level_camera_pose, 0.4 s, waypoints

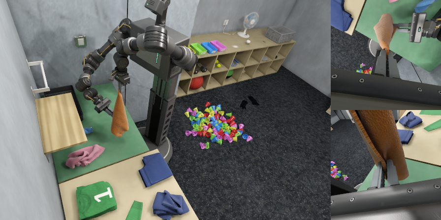R -199 1061 998, 80 42 -43, -47 0 -88, 7. L -150 832 999, 0 100 0, -73 0 68, 3. Base. Camera 2058, 10 69 72, 99 -15 0
R450765500580542457453500412007 L463708500500600500427500568003 B500500500

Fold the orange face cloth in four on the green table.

R450765500580542457453500412008 L463708500500600500427500568000
